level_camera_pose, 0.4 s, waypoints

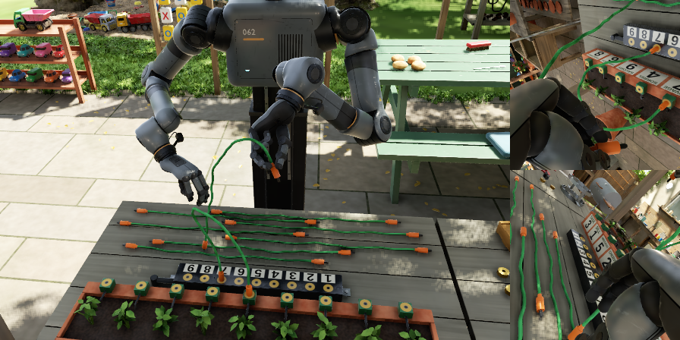R -196 744 973, 17 96 -23, 73 -27 -62, 35, tips 17 21 124, 26 73 125, 6 72 125, -13 40 67. L 19 513 781, 5 48 -88, 91 -39 -17, 5, tips 16 -34 124, 24 -57 125, 6 -53 124, -14 -42 57. Base. Camera 879, -2 56 83, 100 4 0
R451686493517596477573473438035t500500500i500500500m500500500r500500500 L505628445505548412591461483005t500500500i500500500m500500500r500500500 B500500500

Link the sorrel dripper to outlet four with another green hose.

R453687493500590457597489477024t500504500i500495500m500498500r500499500 L505628445505548412591461483000t503481493i499510497m500507497r500501500
